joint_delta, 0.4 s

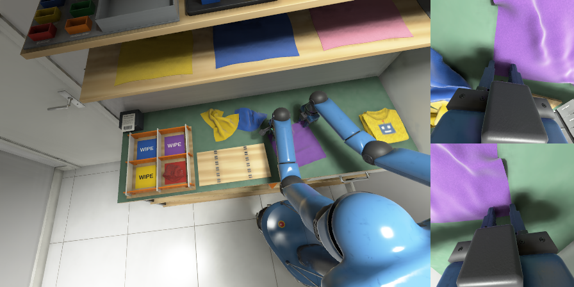R joints -23 37 55 0 -92 -85, 600 3 14, 0 0 -100, 95 31 0, 33. L joints -4 18 85 0 -103 -78, 545 185 14, 0 0 -100, -99 -15 0, 33. Torso joints 647. Base. Camera 112 445 1044, 39 6 -92, -11 -99 -11

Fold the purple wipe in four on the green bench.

R500501489500510500497 L500500494500505500497 T499 B500500500
